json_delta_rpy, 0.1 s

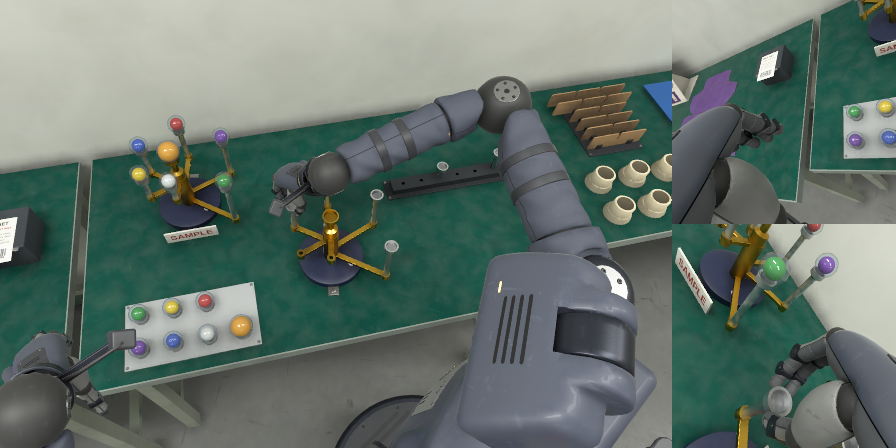R 585 -81 161, 0 0 -100, 100 -1 0, 20, tips 16 28 124, 24 63 125, 7 64 125, -10 43 56, -22 42 51. L 474 381 311, 0 0 -100, -100 0 0, 96, tips 15 12 123, 21 -106 124, 4 -106 125, -13 -107 122, -28 -104 102. Base. Camera 98 242 1008, 39 -36 -85, -67 -74 1

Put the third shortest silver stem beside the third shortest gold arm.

{"right": {"position": {"x": -0.2, "y": -0.5, "z": -0.5}, "grip": 0.20, "thumb": {"thumb_x": -0.9, "thumb_y": -6.1, "thumb_z": 1.0}, "index": {"index_x": 1.0, "index_y": 3.1, "index_z": 1.0}, "middle": {"middle_x": -0.2, "middle_y": 4.0, "middle_z": 1.0}}}
